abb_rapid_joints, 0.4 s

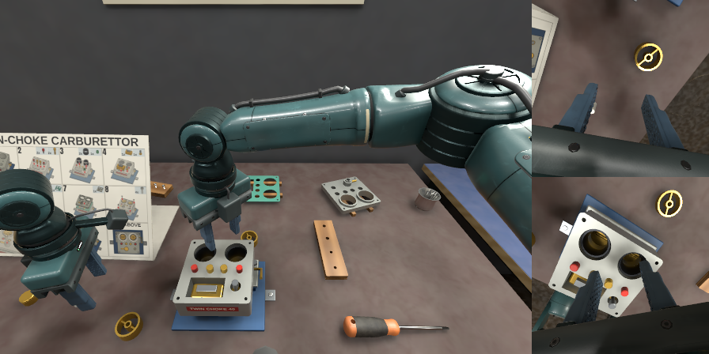R joints 103 0 -102 85 104 -79 38, 413 81 159, 0 1 -100, 69 -72 -1, 45. L joints 97 77 -105 128 86 -82 -26, 341 307 106, 0 0 -100, -97 -23 0, 54. Torso joints 376. Base. Head 0 37. Camera 116 0 518, 80 0 -60, 0 -100 0
T_ROB_R: MoveAbsJ [102.9,0.5,-102.0,85.3,104.2,-79.0,38.4], vmax, fine, tool0;
T_ROB_R: g_MoveTo 45.4;
T_ROB_L: MoveAbsJ [96.6,76.9,-105.1,127.9,86.0,-82.1,-25.9], vmax, fine, tool0;
T_ROB_L: g_MoveTo 53.6;
Set_torso [376.2];
Set_base [0.0,0.0,0.0];
Set_head [-0.1,37.0];

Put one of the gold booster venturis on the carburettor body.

T_ROB_R: MoveAbsJ [101.1,0.3,-107.0,75.8,105.4,-76.1,65.5], vmax, fine, tool0;
T_ROB_R: g_MoveTo 54.4;
T_ROB_L: MoveAbsJ [96.6,76.9,-105.1,127.9,86.1,-82.2,-25.9], vmax, fine, tool0;
